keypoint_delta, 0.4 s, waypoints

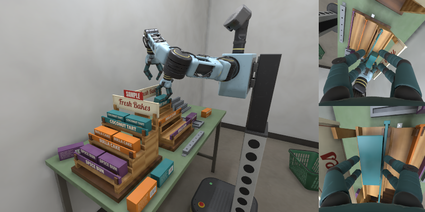R 23 295 1140, -23 96 16, 80 28 -52, 52, tips 18 -35 131, 19 33 131, -19 33 131, -19 -34 131. L -30 124 939, 5 97 24, -98 0 19, 28, tips 19 22 131, 19 -22 131, -19 -22 131, -19 22 131. Base. Camera 532, 0 31 95, 100 0 0

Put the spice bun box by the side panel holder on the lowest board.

R524478498497499503504502498t500498500i500503500m500503500r500498500 L500500500505500499496500501t500500500i500500500m500501500r500500500 B500500500
